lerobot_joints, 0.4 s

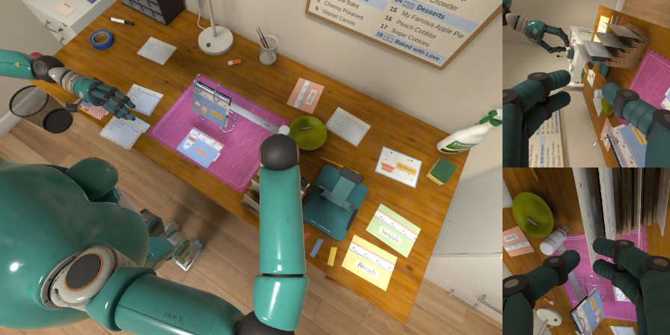R joints 86 96 -69 109 -82 74 44, 462 -384 314, 30 5 -95, -94 17 -29, 11, tips 0 -15 145, 12 14 147, -12 14 146. L joints 55 83 -49 134 -37 21 129, 345 56 353, 13 -96 -26, -17 24 -96, 29, tips 0 24 145, 12 -23 146, -12 -23 147. Torso joints 485. Base. Camera 218 -458 948, 28 20 -94, 55 -83 -1
{"right_j1.pos": 85.5, "right_j2.pos": 96.4, "right_j3.pos": -69.3, "right_j4.pos": 109.1, "right_j5.pos": -81.7, "right_j6.pos": 73.9, "right_j7.pos": 43.5, "right_grip.pos": 9, "right_thumb_x.pos": 0.0, "right_thumb_y.pos": -14.6, "right_thumb_z.pos": 145.1, "right_index_x.pos": 11.5, "right_index_y.pos": 14.2, "right_index_z.pos": 146.6, "right_middle_x.pos": -11.5, "right_middle_y.pos": 13.6, "right_middle_z.pos": 146.5, "left_j1.pos": 55.1, "left_j2.pos": 83.3, "left_j3.pos": -49.4, "left_j4.pos": 134.3, "left_j5.pos": -37.1, "left_j6.pos": 21.2, "left_j7.pos": 128.9, "left_grip.pos": 23, "left_thumb_x.pos": 0.0, "left_thumb_y.pos": 23.8, "left_thumb_z.pos": 145.4, "left_index_x.pos": 11.5, "left_index_y.pos": -22.6, "left_index_z.pos": 146.2, "left_middle_x.pos": -11.5, "left_middle_y.pos": -22.8, "left_middle_z.pos": 147.0, "t1.pos": 484.6, "forward.pos": 0.0, "left.pos": 0.0, "turn_left.pos": 0.0}

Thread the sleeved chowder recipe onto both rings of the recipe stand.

{"right_j1.pos": 81.2, "right_j2.pos": 95.7, "right_j3.pos": -71.3, "right_j4.pos": 110.5, "right_j5.pos": -91.3, "right_j6.pos": 67.6, "right_j7.pos": 39.3, "right_grip.pos": 9, "right_thumb_x.pos": 0.0, "right_thumb_y.pos": -14.9, "right_thumb_z.pos": 145.2, "right_index_x.pos": 11.5, "right_index_y.pos": 14.1, "right_index_z.pos": 146.1, "right_middle_x.pos": -11.5, "right_middle_y.pos": 13.9, "right_middle_z.pos": 146.4, "left_j1.pos": 54.3, "left_j2.pos": 83.2, "left_j3.pos": -47.2, "left_j4.pos": 134.1, "left_j5.pos": -36.4, "left_j6.pos": 26.0, "left_j7.pos": 125.6, "left_grip.pos": 24, "left_thumb_x.pos": 0.0, "left_thumb_y.pos": 23.8, "left_thumb_z.pos": 145.5, "left_index_x.pos": 11.5, "left_index_y.pos": -22.7, "left_index_z.pos": 146.1, "left_middle_x.pos": -11.5, "left_middle_y.pos": -22.9, "left_middle_z.pos": 147.0, "t1.pos": 484.5, "forward.pos": 0.0, "left.pos": 0.0, "turn_left.pos": 0.0}
